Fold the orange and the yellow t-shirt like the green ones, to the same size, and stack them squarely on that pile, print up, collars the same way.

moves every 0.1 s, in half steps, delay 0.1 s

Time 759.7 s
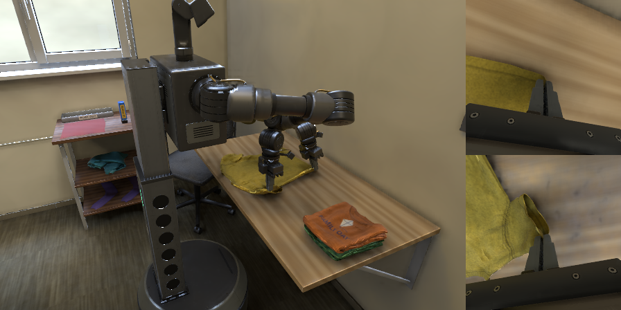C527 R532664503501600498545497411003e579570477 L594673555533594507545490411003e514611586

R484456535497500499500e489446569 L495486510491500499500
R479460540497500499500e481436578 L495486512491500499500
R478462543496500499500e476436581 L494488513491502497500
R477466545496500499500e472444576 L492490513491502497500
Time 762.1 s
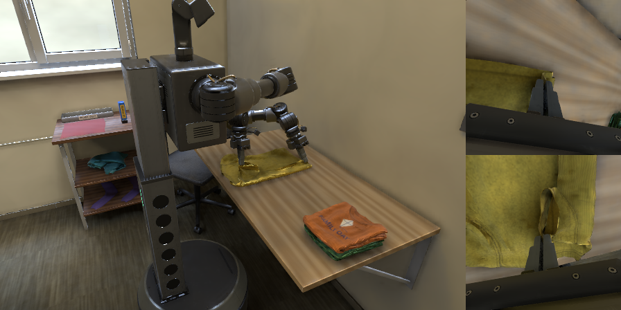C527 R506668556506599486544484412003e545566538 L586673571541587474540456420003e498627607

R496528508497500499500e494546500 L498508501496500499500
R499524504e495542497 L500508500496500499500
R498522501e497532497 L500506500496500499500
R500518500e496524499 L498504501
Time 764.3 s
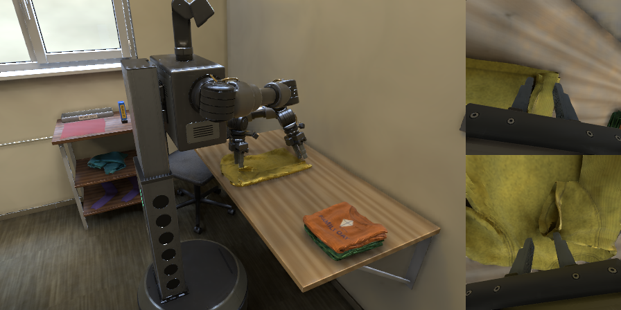C527 R503670562501600499545499411034e548576534 L583669577539589476541459419034e499625610

R499478503 L485474524513500506500e520464529
R503476501503500501500 L481472525513502506500e525436565
R504476501504500501500 L476472529511502509500e525416582
R507476502 L468474531512502511500e523408577
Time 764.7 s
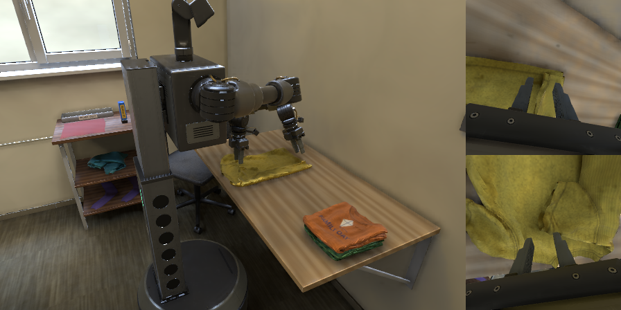C527 R503666563500600501545501411034e550574533 L580664581536592483542468415034e502618616

R509474501504500499500 L464472533512502511500e519408565
R511472501 L459470534513502513500e517406558
R512472498503500497500 L455468536511500513500e514406550
R514470498e504458499 L453468536511500515500e511408541
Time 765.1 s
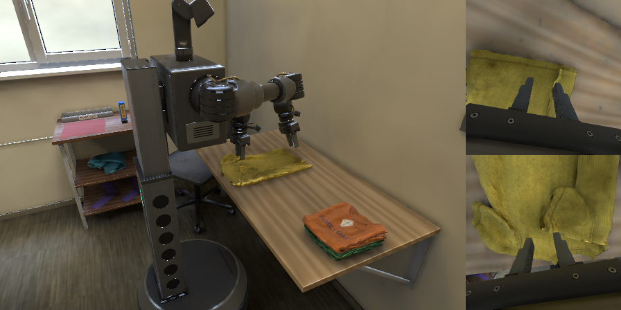C527 R505661563500600504545503411034e552570532 L572659588529595491544478413034e505600630

R516470497501500496500e500446500 L451470537511502515500e509412533
R513476496501500496500e500456500 L457474531511502513500e504426526
R511482496501500497500e503474497 L466480524509500510500e502446518
R508490498 L481488512e502468508
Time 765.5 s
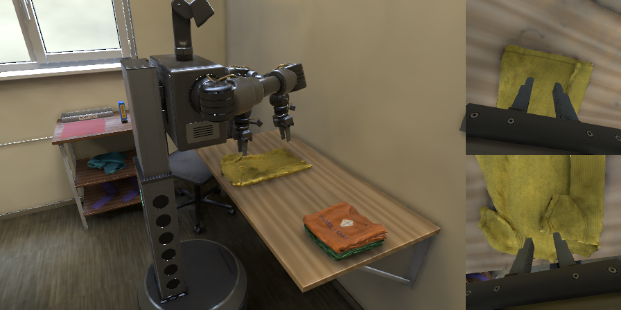C527 R508655562503600505545503411034e553560531 L563652596520598499545490411034e507581638

hold
hold
hold
hold
B500500505
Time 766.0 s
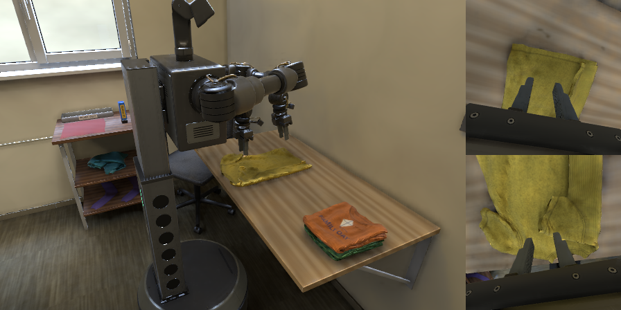C527 R508655562503600505545503411034e553560531 L562652596519598500545491411034e507579639

B500500519
B500500535
R497500503 L497500505 B500500542
B500500536
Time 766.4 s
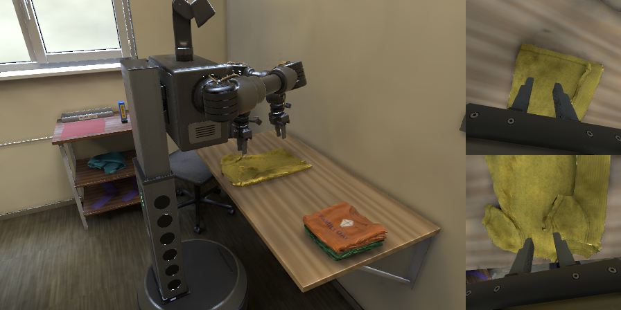C527 R505655566503600505551503414034e551560540 L556652604519598501551491415034e496579644

B500500520
L503498495
hold
hold
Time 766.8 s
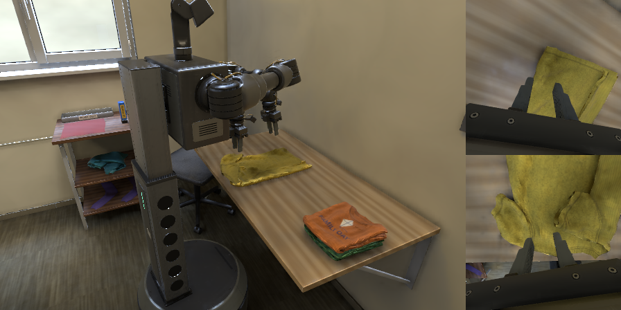C527 R502655570503600505556503417034e550560545 L551652611520598502556490418034e491579646

hold
hold
L500500500
hold
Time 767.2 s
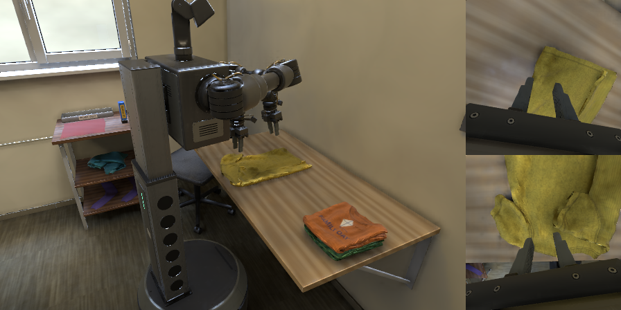C527 R502655570503600505555503417034e550560544 L551652610519598502556491417034e492579645

hold
hold
hold
R503500497500500500503 L494500508498500501503
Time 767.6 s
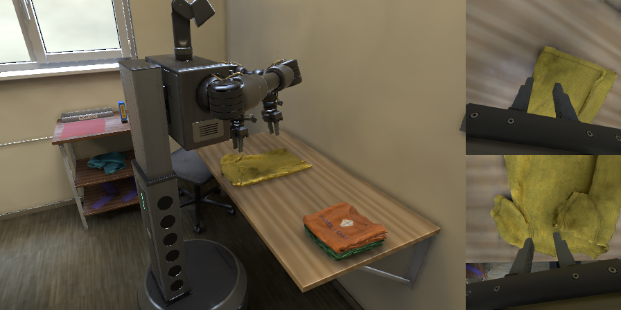C527 R502655570503600505555503417034e550560544 L551652610519598502556491417034e492579645

R510498493 L487500517498502501500e487488517
R517496488502502499500 L478500530496502501500e472478532
R522496484 L471498539494504502500e466470538
R532496481502504499500 L460498546495504504500e459466543
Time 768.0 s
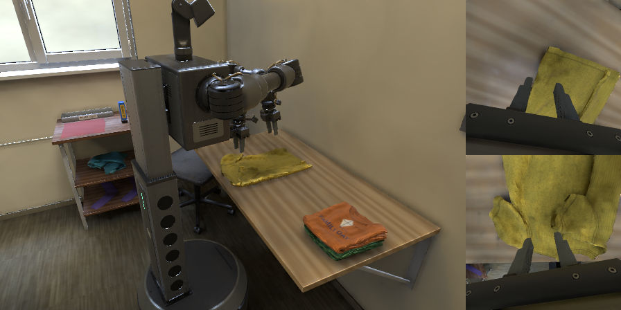C527 R504654569503600506555504417037e552559543 L549652613519598501555490417037e489577649

R539496483504504499500 L453498551493504504500e453462544
R543496484504504499500 L448500548493504504500e449460544
R544496488503504497500 L447500544493504504500e448470540
R544498492 L447500536493504504500e450484535
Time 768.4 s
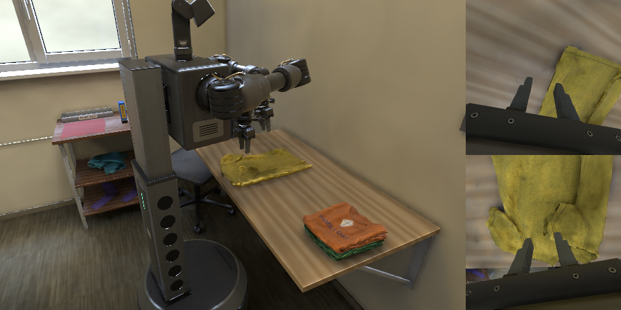C527 R512654565504600508553505415037e560558536 L538652624516599495553487416037e477568660

R544498499503502497500 L450500527495504504500e451494531
R545498504503504497500 L451500518495504504500
R545498511503504497500 L455498510497504503500
R543500517503504497500 L454500500497504505500
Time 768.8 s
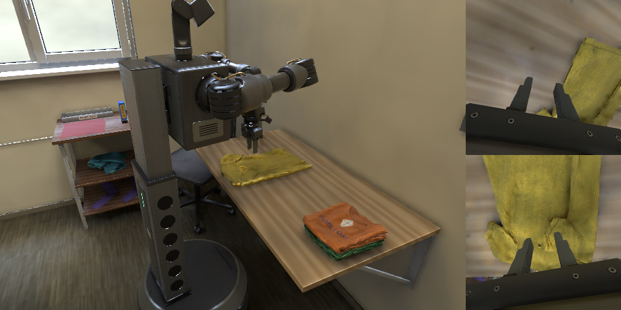C527 R521653565506599510551506414037e564557530 L528652629513599491551485415037e468568665

R547500521503504495500 L451502493497504505500
R552500525503504495500 L448504487497504505500
R558500530502504493500 L442504483499504504500
R563502532504504492500 L436506479499504504500
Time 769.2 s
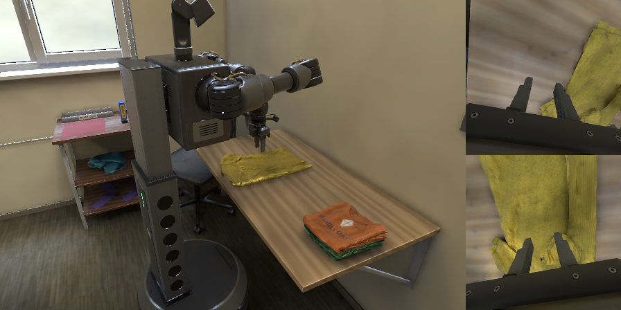C527 R530653569509599511549506413037e566557528 L519652628510599489549485414037e463568667

R564502534504504492500 L433508475497504505500
R564502534504504492500 L433508475497504505500e474498511
R564502536506504492500 L434508473499504503500e480482509
R562502535506502492500 L440508475499504503500e480486509
